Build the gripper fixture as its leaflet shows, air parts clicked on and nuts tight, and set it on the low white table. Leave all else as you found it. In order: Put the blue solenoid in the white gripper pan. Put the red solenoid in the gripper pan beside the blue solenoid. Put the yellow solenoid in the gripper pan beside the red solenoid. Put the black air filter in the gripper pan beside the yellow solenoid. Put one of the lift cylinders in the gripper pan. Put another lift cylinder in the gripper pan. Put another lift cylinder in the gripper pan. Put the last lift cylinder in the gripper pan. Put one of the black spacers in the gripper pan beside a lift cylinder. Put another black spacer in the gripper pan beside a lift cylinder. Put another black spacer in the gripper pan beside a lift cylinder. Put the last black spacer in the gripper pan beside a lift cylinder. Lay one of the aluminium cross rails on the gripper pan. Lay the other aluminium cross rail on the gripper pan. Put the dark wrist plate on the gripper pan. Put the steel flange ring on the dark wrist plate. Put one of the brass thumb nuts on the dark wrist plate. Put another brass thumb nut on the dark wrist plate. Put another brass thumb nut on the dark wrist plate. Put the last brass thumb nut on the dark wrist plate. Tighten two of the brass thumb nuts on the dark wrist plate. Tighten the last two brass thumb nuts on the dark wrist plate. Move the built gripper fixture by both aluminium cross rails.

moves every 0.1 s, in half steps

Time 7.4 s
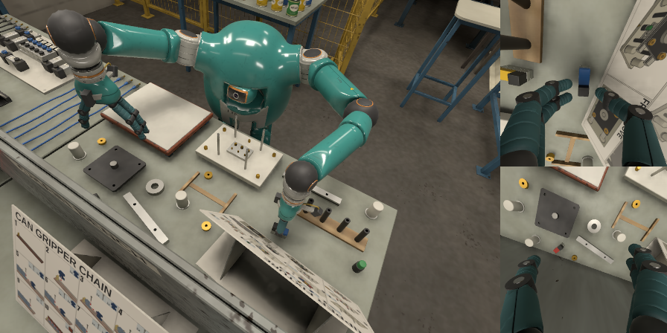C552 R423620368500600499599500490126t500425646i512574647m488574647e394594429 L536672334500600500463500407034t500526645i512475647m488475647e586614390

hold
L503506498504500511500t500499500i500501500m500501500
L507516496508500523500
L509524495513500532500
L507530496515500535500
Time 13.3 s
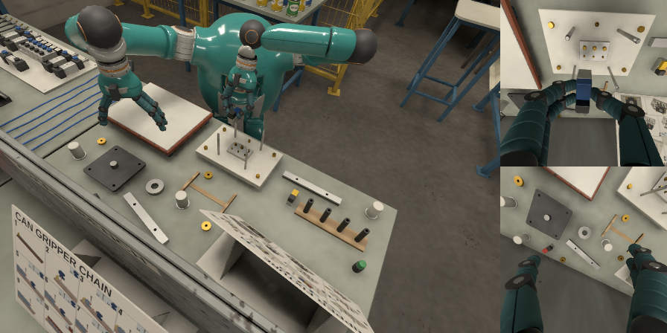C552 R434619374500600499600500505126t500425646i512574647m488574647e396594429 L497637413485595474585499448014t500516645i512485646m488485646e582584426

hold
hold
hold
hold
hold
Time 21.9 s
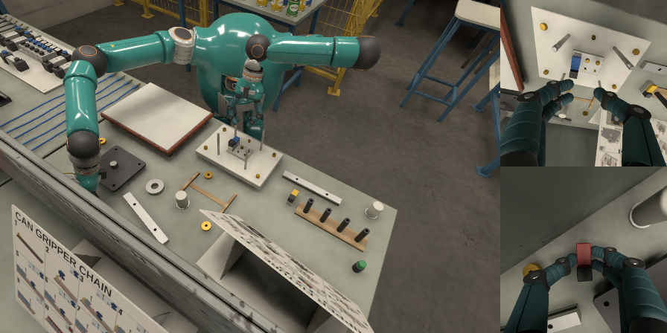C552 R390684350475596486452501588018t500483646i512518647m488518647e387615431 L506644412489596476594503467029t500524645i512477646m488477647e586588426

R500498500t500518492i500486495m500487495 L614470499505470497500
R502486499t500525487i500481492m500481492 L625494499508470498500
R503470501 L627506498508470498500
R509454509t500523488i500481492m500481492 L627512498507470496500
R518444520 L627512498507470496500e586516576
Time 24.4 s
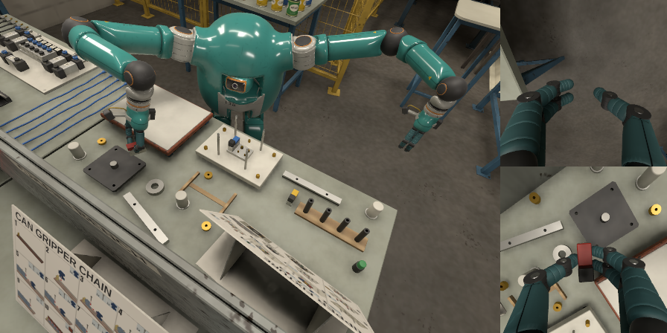C552 R423652383475596485452501588014t500486644i512517646m488517646e382600441 L655660411500600500564500577029t500524645i512477646m488477647e638604484

L500506500
hold
hold
hold
B500501498
Ri500480492m500480492 B500504494
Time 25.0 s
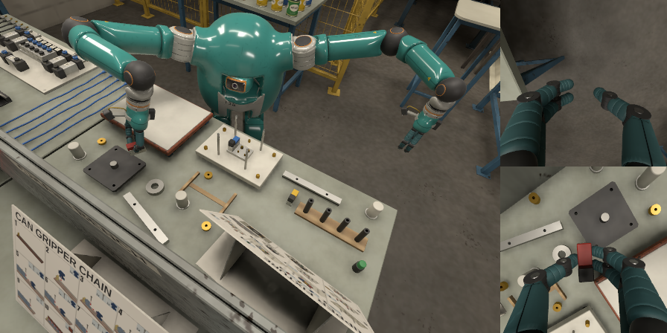C552 R423653383475596486452501588014t500486644i512517646m488517646e382600441 L655660410501600500565499576029t500524645i512477646m488477647e638604484

B499508487
B498512480
B498516474
B498519468
B498522462
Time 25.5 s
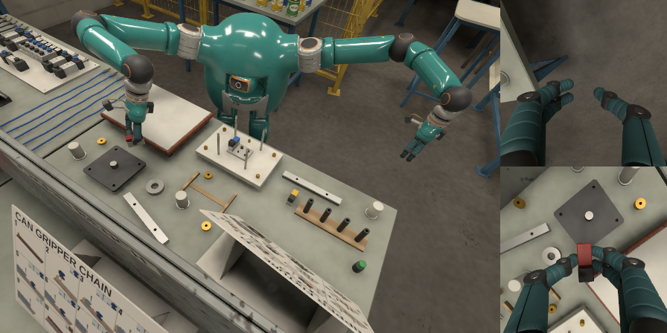C552 R419653392474596488461501592014t500486644i512517646m488517646e384600453 L653660397501600500572500570029t500524645i512477646m488477647e643604474

B497526456
B497529451
B497532447
B497534444
R502500499501502502500 B497535442
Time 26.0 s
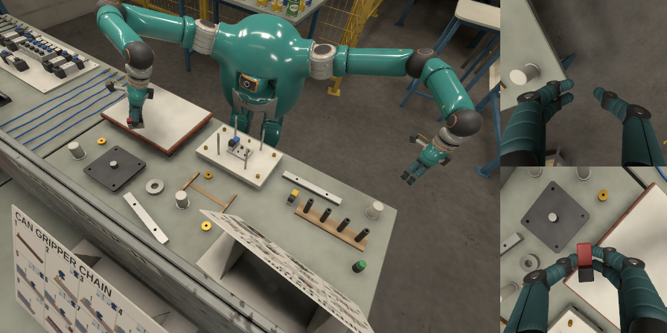C552 R415653412472596494480501598014t500486644i512517646m488517646e391600478 L645660371501600500584499554029t500524645i512477646m488477647e650604449

R500500500 B497536439
R500500500500500500500 B497537437
B497538436
Rt500521490m500480491 B497538437
B498538437
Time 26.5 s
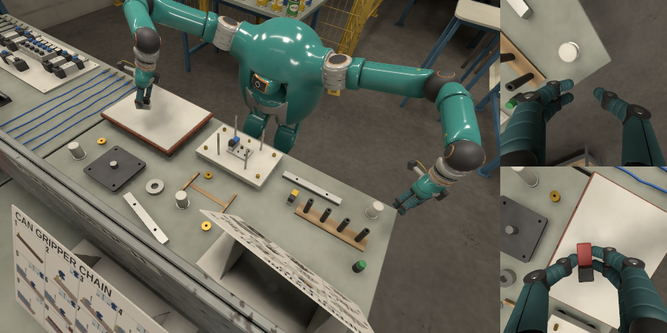C552 R415653437471596501505501600014t500486645i512517646m488517646e407600506 L628660342501600500595499532029t500524645i512477646m488477647e651604417

B498536439
B497535442
B497533444
B497531447
B497529451
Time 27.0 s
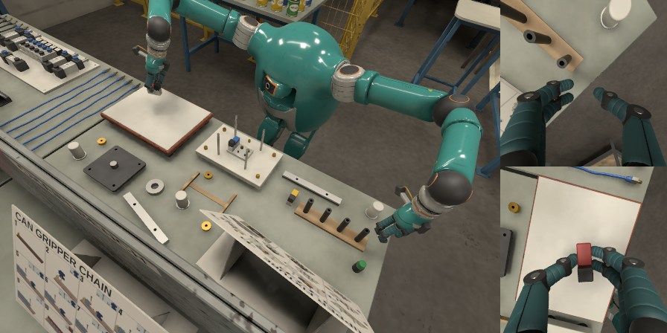C552 R420653459472596507526501597014t500485645i512516646m488516646e428600528 L607660320501600500599499511029t500524645i512477646m488477647e646604387

B497526457
B498522462
B498519468
B498515474
L498500501 B499512480
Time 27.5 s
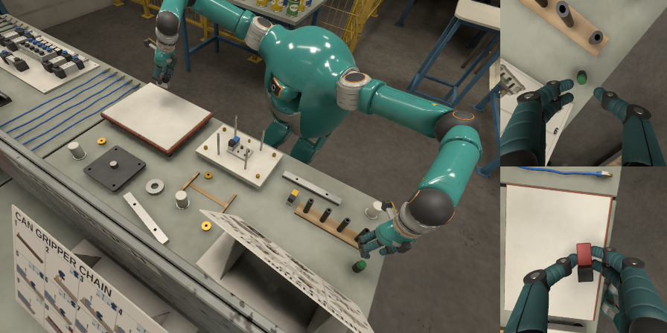C552 R425653471473596511538501592014t500485645i512516646m488516646e443600540 L593660309501600499600499499029t500524645i512477646m488477647e639604370

B499508487
B499504494
hold
hold
hold
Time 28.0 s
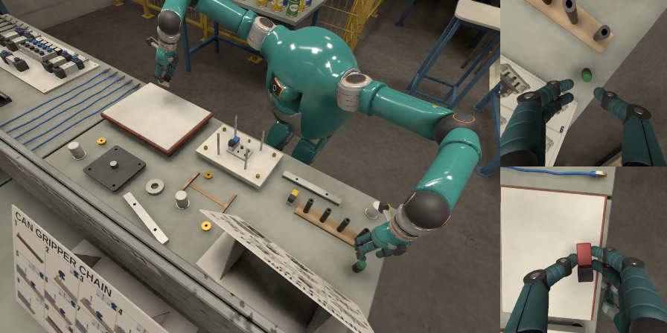C552 R425653473473596511540501592014t500485645i512516646m488516646e446600541 L591660308500600499600500497029t500524645i512477646m488477647e638604367

hold
hold
hold
R508482493500504500500
R519466485500512500500
R545470461500526500500
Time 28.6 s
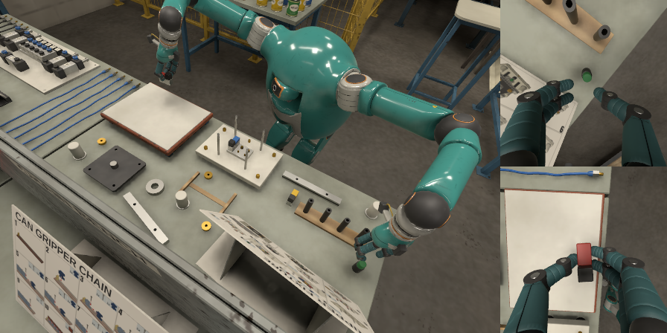C552 R428648470474596513546501589014t500485645i512516646m488516646e446599539 L591660308500600499600500497029t500524645i512477646m488477647e638604367

R572484440501540502500
R586492425501546502500e498476398
R590496423500550500500e512462393
R592498422500552500500e525452392
R592498422500552500500e532458393
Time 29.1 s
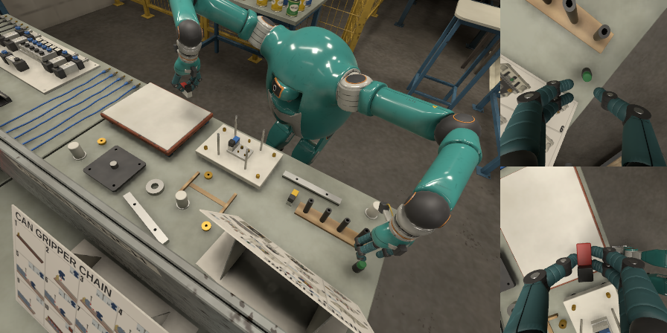C552 R453647450482595524580500560014t500485645i512516646m488516646e447590513 L591660308500600499600500497029t500524645i512477646m488477647e638604367

R592498422500550500500
R593498421498550501500
R592498422498552501500
R592498422498552501500
R592498422498550501500
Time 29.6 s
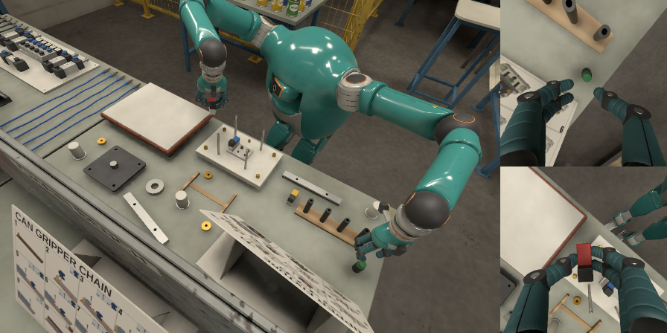C552 R480646428495595529599500515014t500485645i512516646m488516646e458587485 L591660308501600499600499497029t500524645i512477646m488477647e638604367

R592500422498550501500
R592500422500550500500
R591506425499550498500
R580526433497548499500
R567546444498544501500
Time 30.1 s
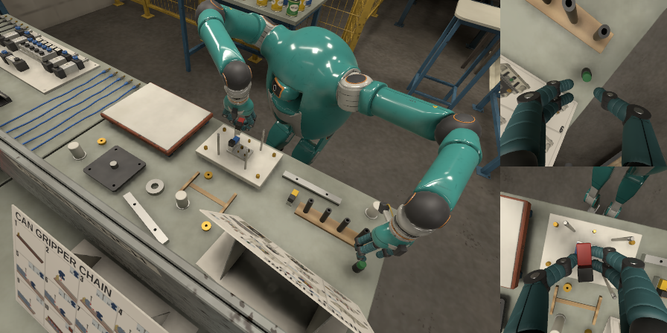C552 R504650409509595529595500469014t500485645i512516646m488516646e474589465 L591660308500600499600499497029t500524645i512477646m488477647e638604367

R545560461498538501500e525526466
R524564477498532501500e507522484
R509556491497524499500
R503546498499516498500
R500528500
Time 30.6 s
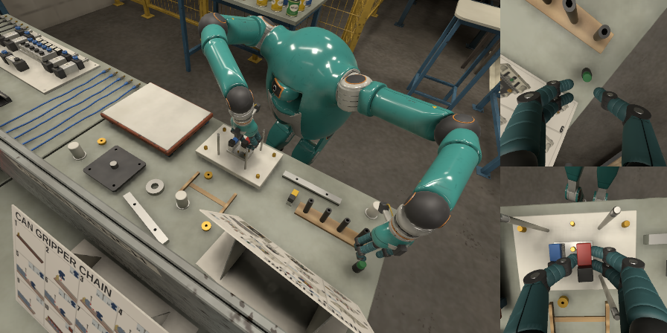C552 R510665404516595526585500448014t500485645i512516646m488516646e477596459 L591660308500600499600500497029t500524645i512477646m488477647e638604367

R500516500500502500500
hold
hold
hold
R502508499496502497500
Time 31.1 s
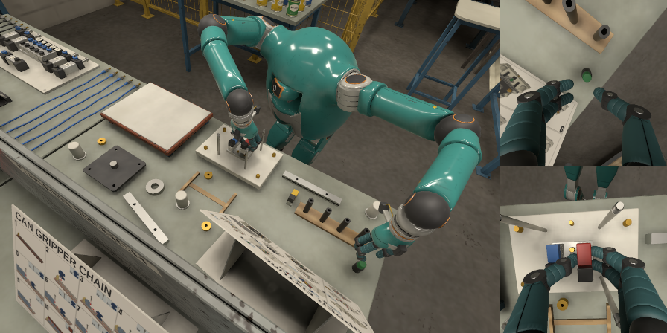C552 R510666404516595525585500447014t500485645i512516646m488516646e476597459 L591660308500600499600500497029t500524645i512477646m488477647e638604367

R505516497495502496500
R503514498
R502508499
hold
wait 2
R499502498
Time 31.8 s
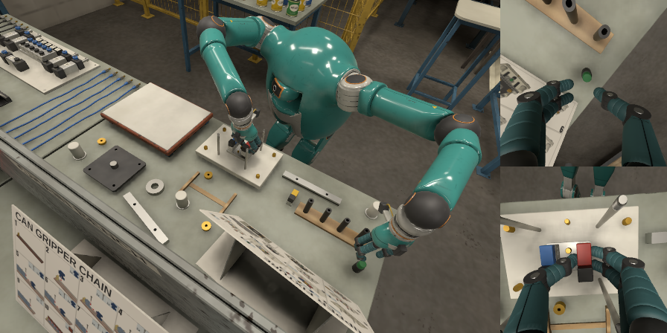C552 R510669404518596524585498447014t500485645i512516646m488516646e475598459 L591660308500600499600500497029t500524645i512477646m488477647e638604367

R499506498
R500510500
R500512500499500498500
R500512500t500521490i500480491
R498510501
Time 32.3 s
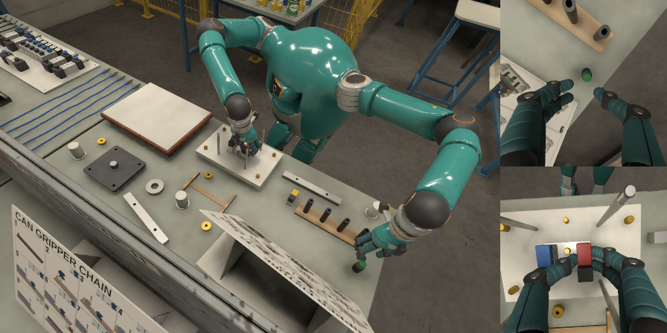C552 R510672404518596523584497447014t500485645i512516646m488516646e475600459 L591660308500600499600500497029t500524645i512477646m488477647e638604367

R500512500
R500516500
R500520500
R500524500500500500500
R499526498t500524488i500483493m500483493
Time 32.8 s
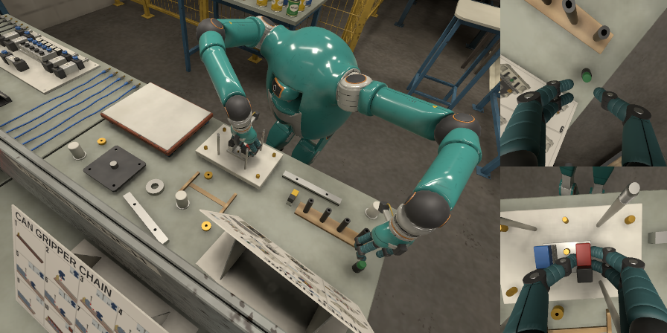C552 R511672404519596523584496447014t500485645i512515645m488515645e474600459 L591660309500600499600500497029t500524645i512477646m488477647e638604367

R497530499
R499500498
hold
hold
hold
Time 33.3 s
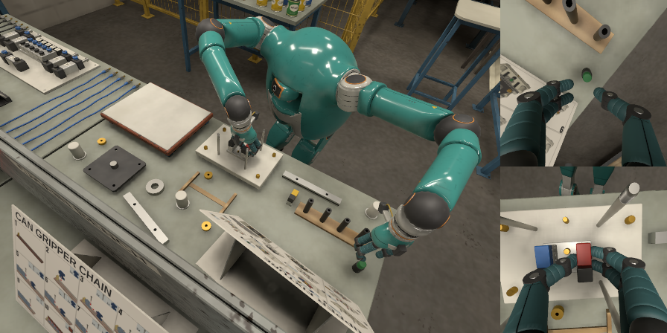C552 R510672404519596523585496447014t500485644i512516645m488516645e474600459 L591660308500600499600499497029t500524645i512477646m488477647e638604367

hold
hold
R499498498
R499494498
R499494498
hold
hold
R500500500
hold
hold
L500502500
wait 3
